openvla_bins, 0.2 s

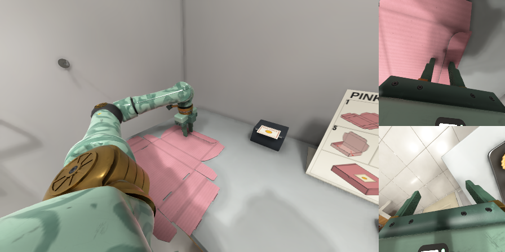R 538 378 -99, 0 86 51, -43 -46 78, 110. L -6 30 640, 8 80 59, 62 -51 60, 33. Base. Head 65 31. Camera 369, 0 -86 -51

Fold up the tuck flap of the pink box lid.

128 128 128 128 128 128 255 128 127 124 159 141 107 93 128 128 128 128 128
